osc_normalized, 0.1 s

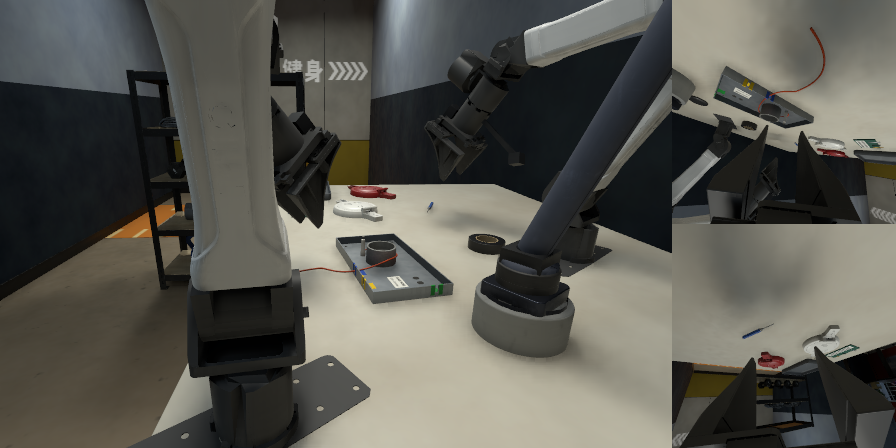R 320 -301 116, 58 4 -82, -16 98 -6, 75. L 255 126 98, 1 -66 -75, 99 8 -6, 40. Camera -164 385 241, 77 -57 -30, -60 -80 0

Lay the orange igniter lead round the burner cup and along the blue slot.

[0.000, 0.000, 0.000, 0.000, 0.000, 0.000, -1.00, -0.005, 0.003, 0.008, 0.003, 0.006, 0.000, -0.06]
